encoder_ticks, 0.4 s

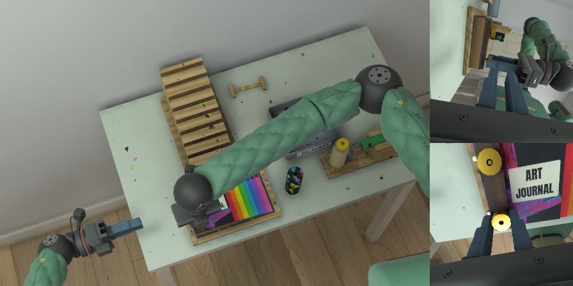R joints 81 -2 -92 105 -100 91 -78, 499 311 65, 0 0 -100, 8 -100 0, 25. L joints 88 90 -119 108 1 70 -32, 531 460 83, 3 -100 0, 0 0 100, 12. Torso joints 613. Base. Camera -30 371 1708, 40 -9 -91, -30 -95 -4
2972,2021,1000,3237,916,3078,1165,25,3046,3071,694,3278,2057,2844,1682,12,613,0,0,2048

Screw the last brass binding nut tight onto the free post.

2934,2020,1028,3234,889,3116,1749,0,3046,3071,694,3277,2057,2844,1681,12,614,0,0,2048
